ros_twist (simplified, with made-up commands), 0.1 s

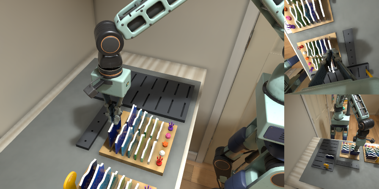R 544 259 155, 0 -1 -100, 100 1 0, 5. Base. Camera 308 710 688, 23 -72 -65, -94 -34 4

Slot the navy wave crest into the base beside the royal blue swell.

twist: {linear: {x: 0.000, y: 0.004, z: -0.045}, angular: {x: 0.00, y: 0.00, z: 0.00}}
gripper: {position: 0.000}
cmd_vel: {linear: {x: 0.000, y: 0.000}, angular: {z: 0.00}}
